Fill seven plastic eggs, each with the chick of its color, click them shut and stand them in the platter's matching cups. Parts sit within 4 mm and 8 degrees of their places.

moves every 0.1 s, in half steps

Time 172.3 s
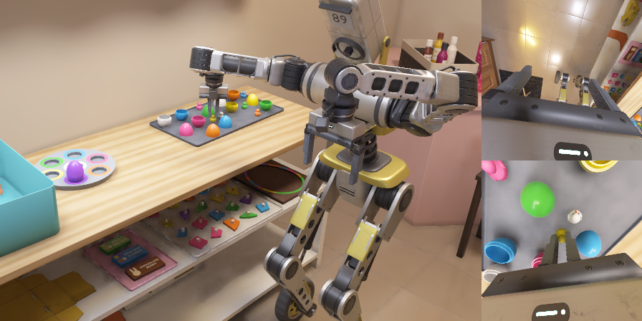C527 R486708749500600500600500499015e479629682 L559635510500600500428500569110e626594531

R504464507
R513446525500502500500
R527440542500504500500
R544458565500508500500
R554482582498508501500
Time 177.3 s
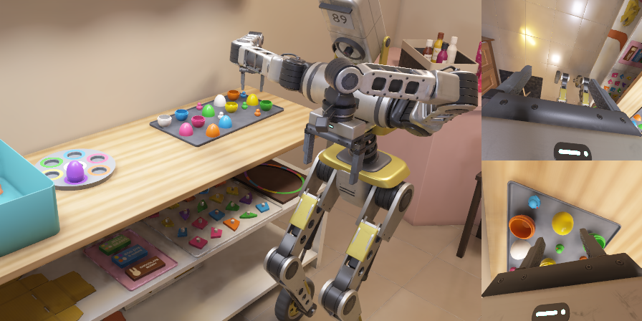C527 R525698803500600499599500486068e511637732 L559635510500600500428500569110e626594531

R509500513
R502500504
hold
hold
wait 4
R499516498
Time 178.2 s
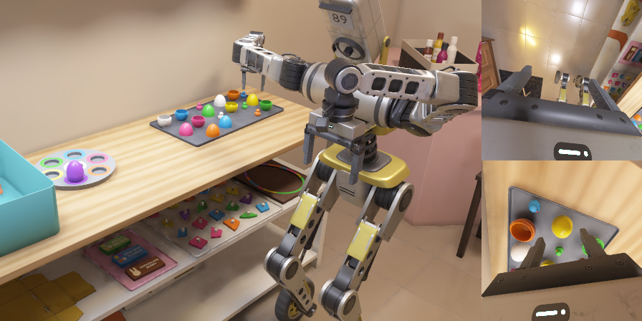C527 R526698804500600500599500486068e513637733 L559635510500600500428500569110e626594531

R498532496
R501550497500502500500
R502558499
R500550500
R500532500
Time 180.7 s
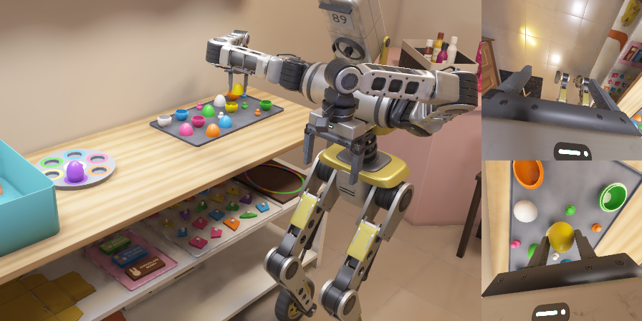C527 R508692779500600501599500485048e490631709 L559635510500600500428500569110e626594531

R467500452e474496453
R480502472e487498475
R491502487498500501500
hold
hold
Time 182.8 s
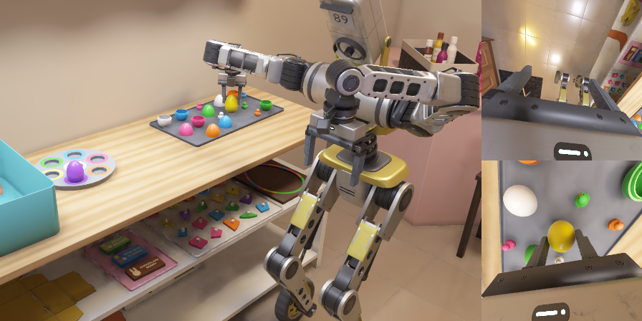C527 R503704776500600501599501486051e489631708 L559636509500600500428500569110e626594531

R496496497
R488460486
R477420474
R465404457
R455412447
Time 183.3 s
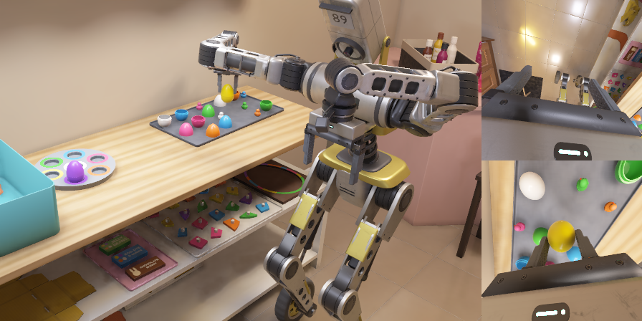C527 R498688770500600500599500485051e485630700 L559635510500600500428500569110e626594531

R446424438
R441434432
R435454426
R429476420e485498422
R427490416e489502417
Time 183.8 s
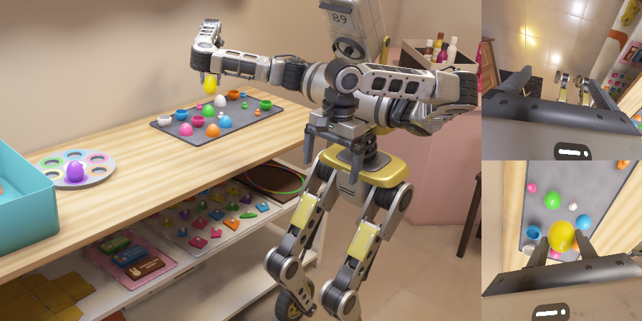C527 R482675752500600500599500485051e480627680 L559635510500600500428500569110e626594531

R425498416e494504421
R427500415
R427500415
R427500416
R426500417
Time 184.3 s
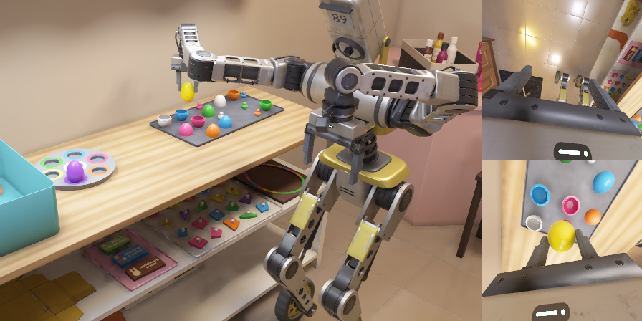C527 R461675727500600500599500485051e479627660 L559635510500600500428500569110e626594531

R426500417
R425500416
R427500415
R427500415
R427500416
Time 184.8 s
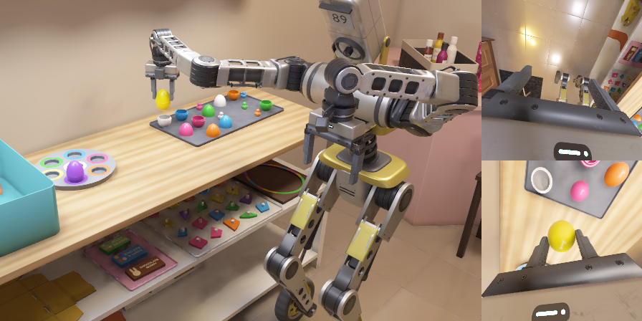C527 R443675707500600500599500485051e482628647 L559635510500600500428500569110e626594531

R426502417
R426510417
R427516416
R433522423
R441524432
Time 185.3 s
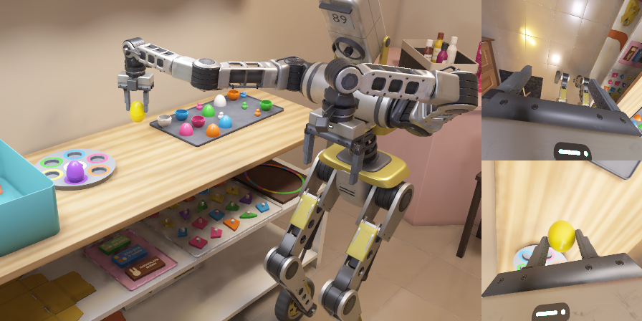C527 R423678684500600500599500485051e483629645 L559635510500600500428500569110e626594531

R455520451
R472512470
R488504486
hold
hold
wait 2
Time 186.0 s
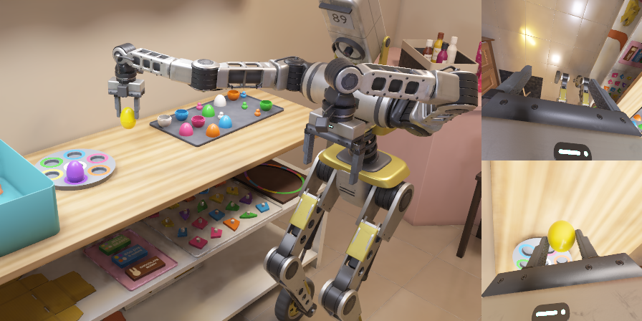C527 R417681677500600500599500485051e482630647 L559635510500600500428500569110e626594531

B503500500
B512500500
B524500500
B535500500
B546500500
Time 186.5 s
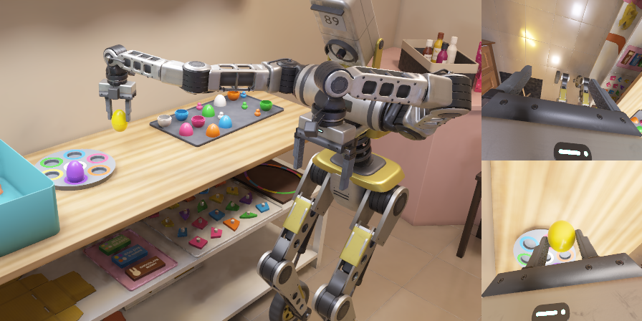C527 R409681669500600500599500485051e476630641 L551635502500600500428500569110e620594525

B554500501
B561500501
B564500500
B566500500
B565500500
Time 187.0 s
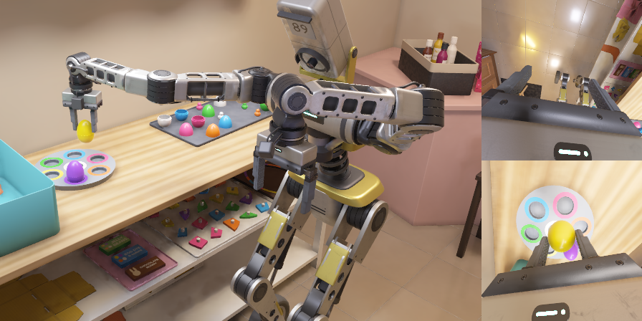C527 R386681644500600500599500485051e454630617 L528635477500600500428500569110e598594501

B561500501
B555500500
B548500500
B538500500
B527500501
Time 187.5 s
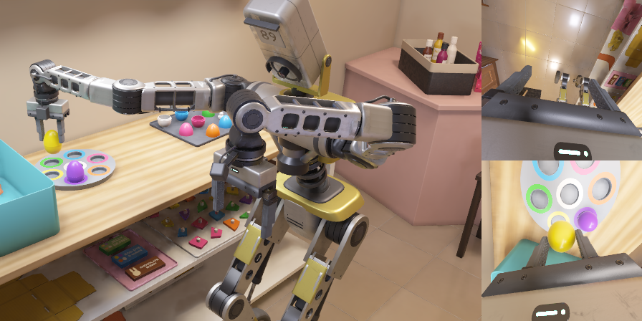C527 R367681624500600500599500486051e434630596 L510636458500600500427500569110e578594481

B515500500
R501498502
hold
hold
hold
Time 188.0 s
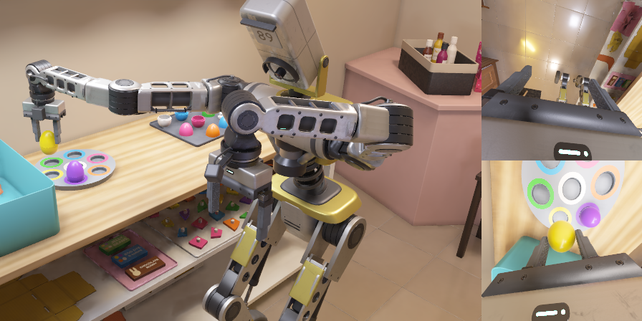C527 R366681623500600500599500485051e432630594 L509635457500600500428500569110e576594478

hold
hold
hold
R498514501
R498530501
R496552502
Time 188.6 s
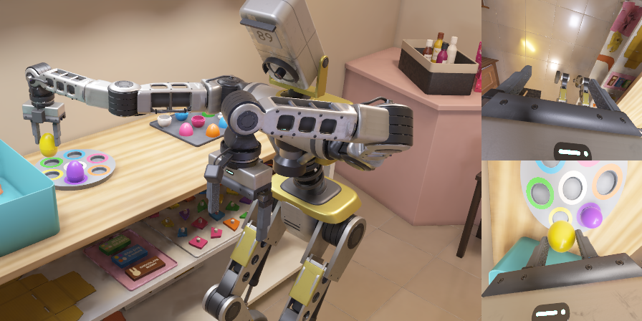C527 R366684623500600500599500486051e432632594 L508635456500600500427500569110e576594478

R495568503
R495574503
R496568502
R500548500
R500530500
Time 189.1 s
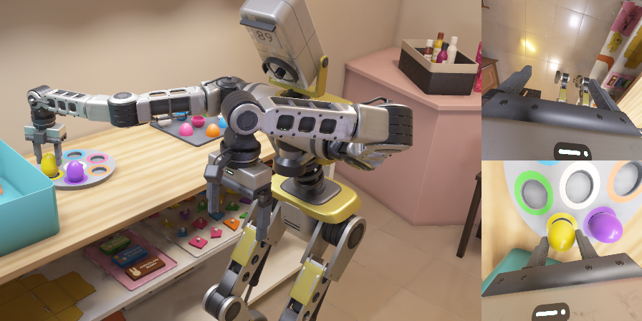C527 R365700624500600500599500486051e431641596 L508635456500600500427500569110e576594478

R500514500
R500506500500500500512
hold
hold
hold
R500498500
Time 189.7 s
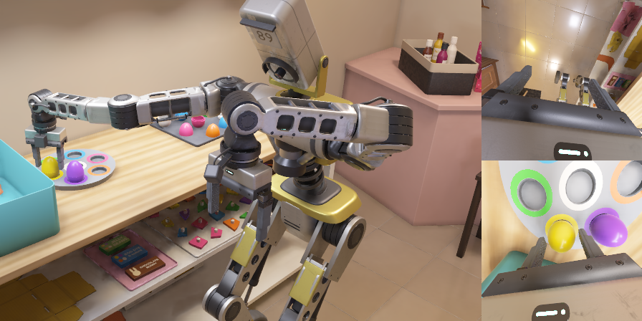C527 R365703624500600500599500486063e431642596 L508635456500600500427500569110e576594478

R500484500
R501464502
R507436508
R517420518
R535430536
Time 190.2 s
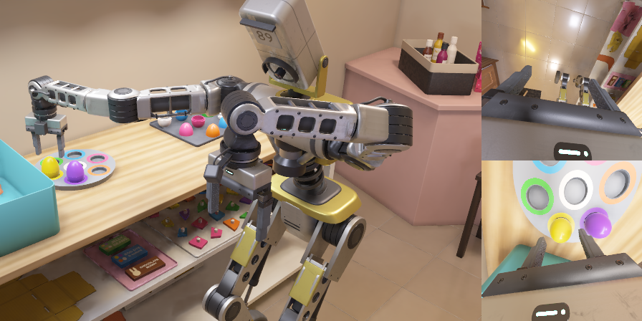C527 R366691625500600500599500485063e431635594 L508635456500600500428500569110e576594478

R554454553
R566478567
R574494574500500500469
R578500581
R578502581
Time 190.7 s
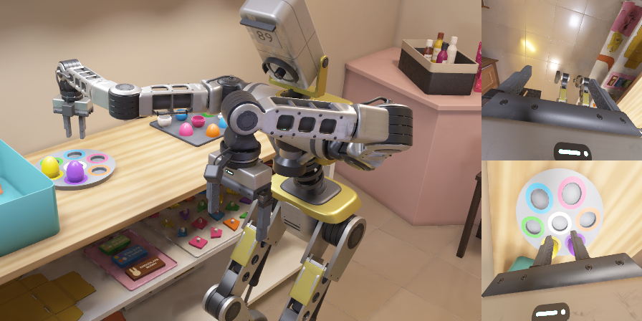C527 R384685643499600500599501486032e433632590 L508635456500600500428500569110e576594478

R578502581501500497500
R578502581e491508525
R577506579e489510533
R577512579e489510538
R576520577
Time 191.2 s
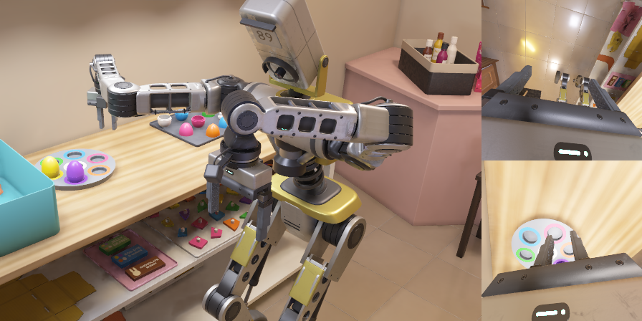C527 R405686665500600500599500486032e430633597 L508635456500600500427500569110e576594478

R576528577
R575534575
R572536575
R568532570
R562528564
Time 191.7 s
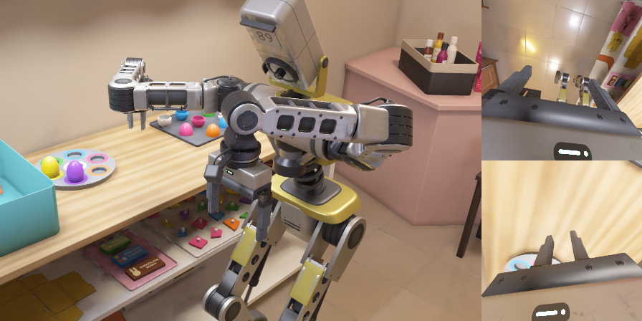C527 R423694683500600500599500486032e428636613 L508635456500600500428500569110e576594478

R545520546
R529512528
R514504513
hold
hold
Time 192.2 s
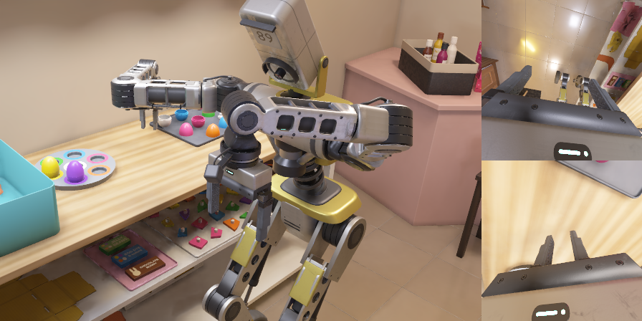C527 R432698692500600500599500486032e428637620 L508635456500600500427500569110e576594478

hold
hold
hold
R500500500
R501500502
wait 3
B497500500
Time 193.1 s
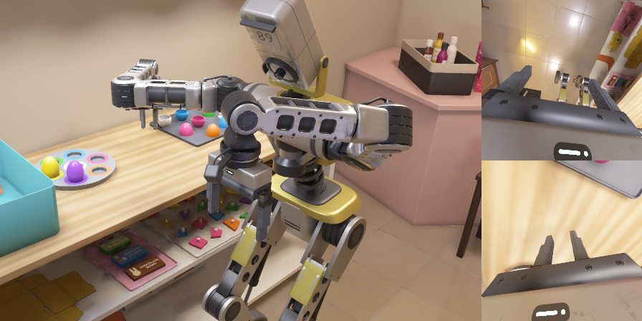C527 R432698692500600500599500486032e428637620 L508635456500600500427500569110e576594478

B490500500
B479500500
B468500500
B458500500
B450500500
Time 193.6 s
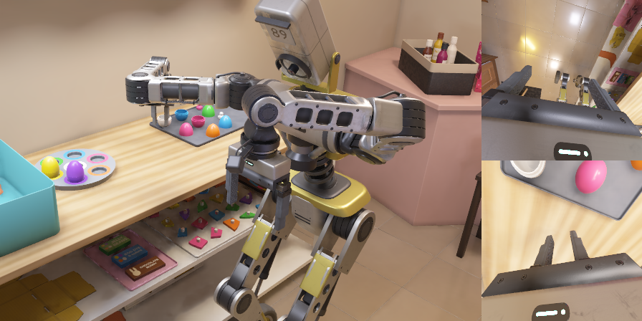C527 R442698703500600500599500486032e437637630 L519636468500600500427500569110e585594487

B443500500
B438500500
B434500500
B432500500
B433500500
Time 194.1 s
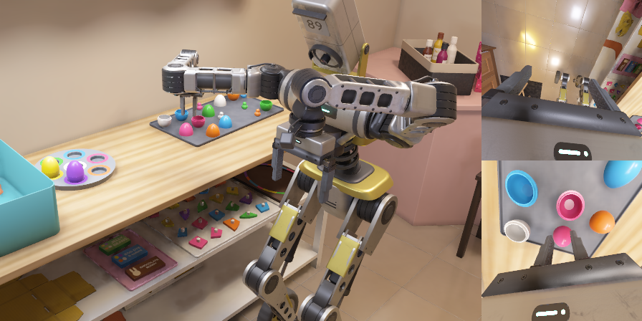C527 R466697729500600500599500486032e460637654 L543635493500600500428500569110e608594512

B435500500
B438500500
B443500500
B451500500
B459500500
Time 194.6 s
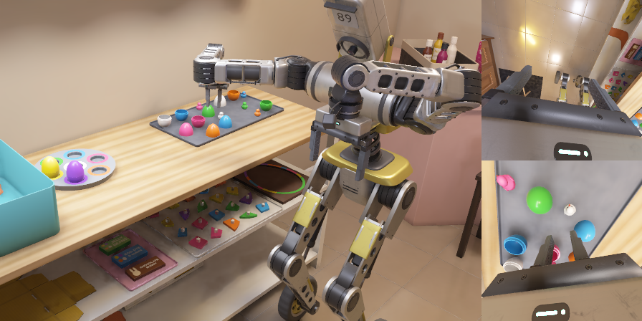C527 R487697751500600500599500485032e482637677 L564635515500600500428500569110e630594535

B469500500
B479500500
B490500500
hold
hold
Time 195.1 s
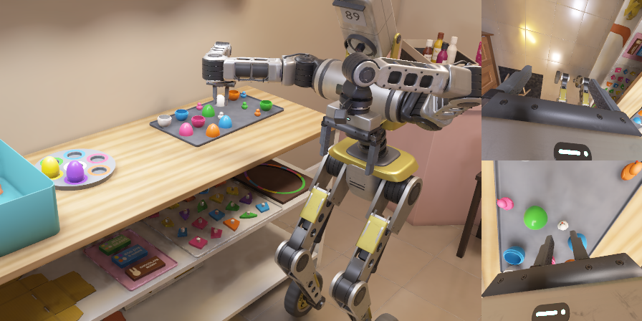C527 R493698756500600500599500486032e489637685 L569635521500600500427500569110e637594542

hold
hold
R504512503
R507524505
R507538505
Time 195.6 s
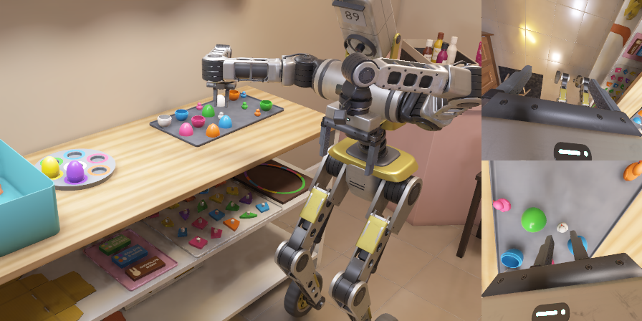C527 R493700757500600500599500486032e489637685 L569635520500600500427500569110e637594542

R505546502
R502540499
R500526500
hold
R500502500
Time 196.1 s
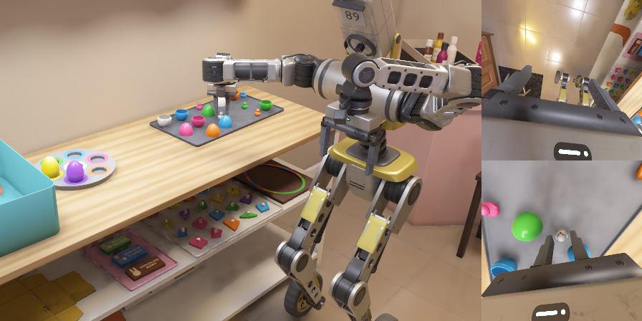C527 R494708757500600500599500485032e489639686 L569635521500600500428500569110e637594542

R499500498500500500481
hold
R500500500
hold
R500498500
R495484498
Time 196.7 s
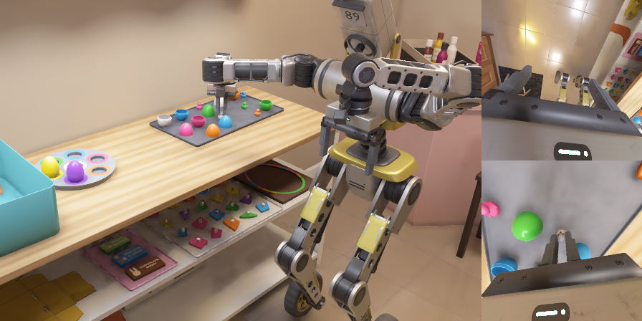C527 R494708757500600500599500485015e489639686 L569635521500600500427500569110e637594542

R485464494
R462446484
R441436475
R420454466
R406478460
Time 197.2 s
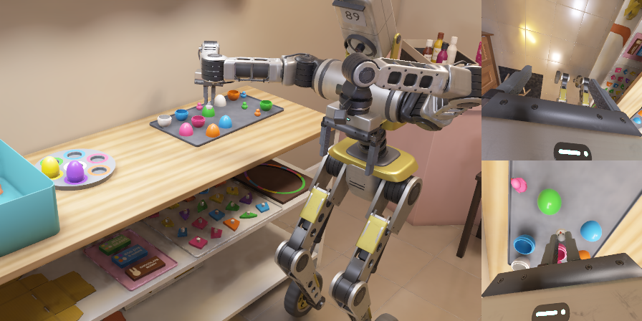C527 R479695751500600500599500485015e489635680 L569635521500600500427500569110e637594542

R397494456
R397498456
R399500457e500508496
R399500457
R405500458
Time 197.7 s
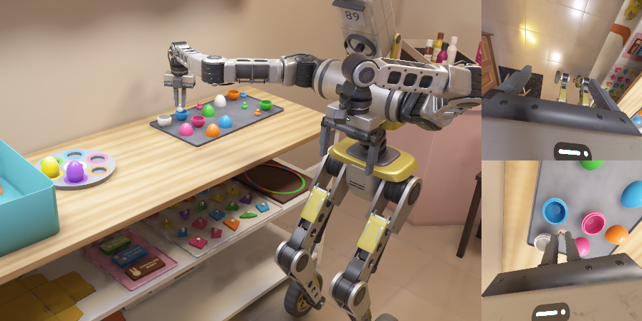C527 R452695739501600500599499486015e489636677 L569635521500600500428500569110e637594542

R415500464
R439506476
R463510486
R483508493
hold
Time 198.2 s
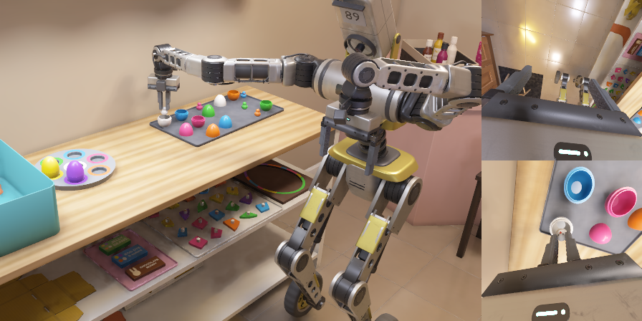C527 R440696734501600500599499485015e489637681 L569635521500600500427500569110e637594542

hold
hold
R499512503
R499526503
R499536503
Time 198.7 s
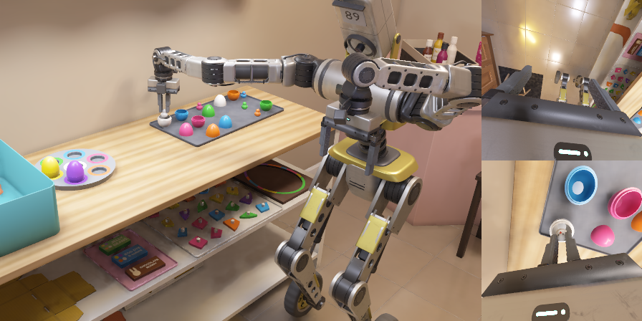C527 R440699734500600500599500485015e489638682 L569635521500600500427500569110e637594542

R500536500
R500530500501500502500
R500522500501500502503
R500510500500500500500
R500504500
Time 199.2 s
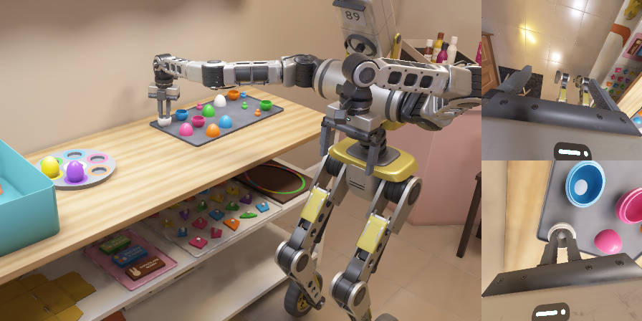C527 R440705734500600500599500485017e489641682 L569635520500600500427500569110e637594542

hold
hold
R500504500500500500497
hold
hold
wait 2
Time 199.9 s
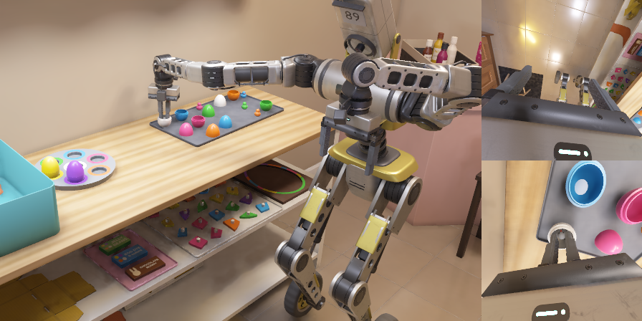C527 R440706734500600500599500485014e489641682 L569635521500600500427500569110e637594542

hold
R500496500
R500486500
R500476500
R500470500
R500474500
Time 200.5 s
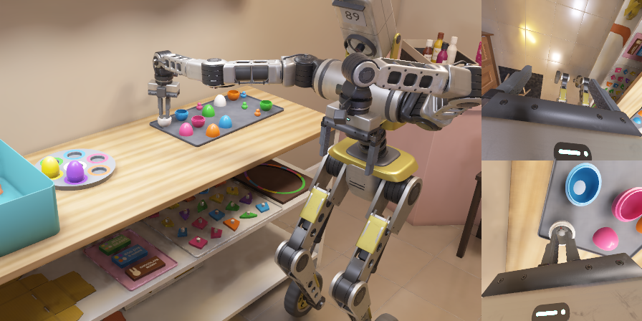C527 R440701734500600500599500485014e489639681 L569635521500600500427500569110e637594542

hold
hold
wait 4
R499500498
hold
hold
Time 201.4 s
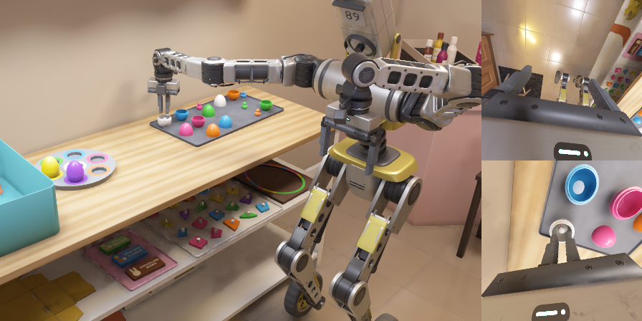C527 R440700734500600500599500485014e489638681 L569635521500600500428500569110e637594542

hold
R507486510
R517474523499502498540
R534476541499504498540
R548486558500504500540
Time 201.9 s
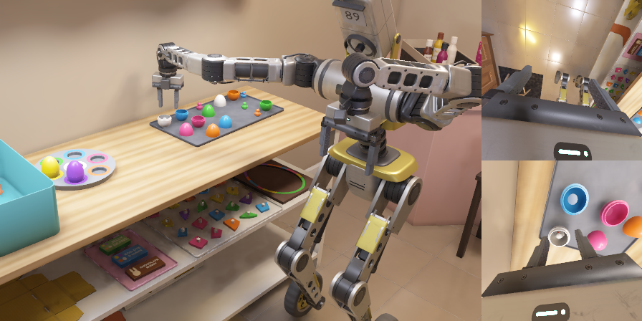C527 R445696740500600500599500484060e489636683 L569635521500600500427500569110e637594542

R560494572500506500518
R565500578500506500500
R567502582500508500500
R567500582500510500500
R567500582500510500500e510506561
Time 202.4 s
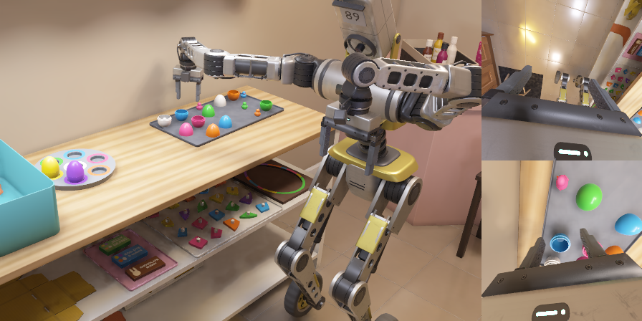C527 R462695761500600499597500477068e490635694 L569635521500600500428500569110e637594542

R567500582500510500500e514508563
R565502583502512499500
R567502582502510499500
R567502582500508500500
R566504580500508500500
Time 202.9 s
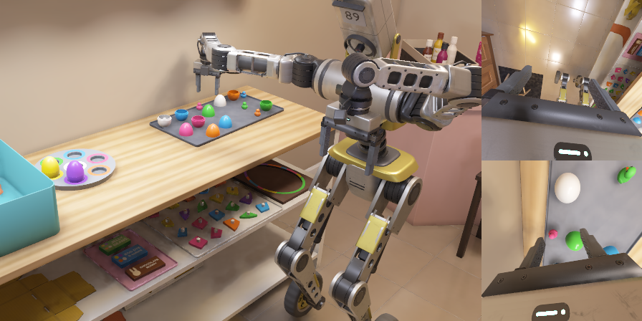C527 R480696784500600499595500468068e495636712 L569635521500600500428500569110e637594542

R561508574500508500500
R553512564
R537512548500502500500
R522510529502502499500
R509506513
